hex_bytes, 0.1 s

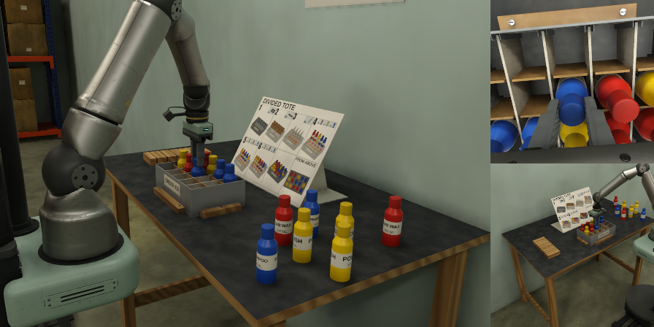R -138 366 1260, 0 100 0, -52 0 85, 26. Base. Camera 482, 0 28 96, 100 -1 0

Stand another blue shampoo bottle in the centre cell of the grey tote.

8008008008008008009ED800800800
